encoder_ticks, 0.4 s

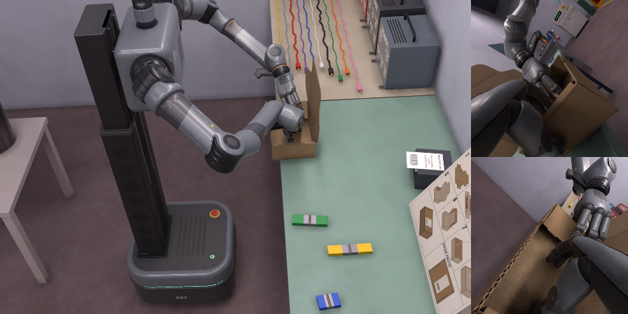R joints 50 51 -75 108 76 -39 -32, 487 -21 819, 11 2 -99, -1 100 2, 74, tips 16 0 123, 28 90 125, 6 92 124, -17 92 121. L joints 22 61 -54 96 -49 29 71, 496 102 850, 35 -32 -88, -4 94 -35, 52, tips 16 -10 123, 26 -78 125, 6 -79 125, -15 -77 121. Torso joints 686. Base. Camera 411 -1507 2181, -6 72 -69, 100 2 -7
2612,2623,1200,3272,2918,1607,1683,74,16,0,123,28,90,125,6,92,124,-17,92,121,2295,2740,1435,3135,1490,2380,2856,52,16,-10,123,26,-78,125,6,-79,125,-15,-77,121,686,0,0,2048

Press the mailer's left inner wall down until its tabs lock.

2609,2610,1187,3251,2903,1606,1685,73,17,3,124,27,91,125,6,91,124,-17,92,121,2507,2774,1258,3117,1351,2397,3110,30,17,-22,123,26,-72,124,6,-75,124,-15,-72,121,685,0,0,2048
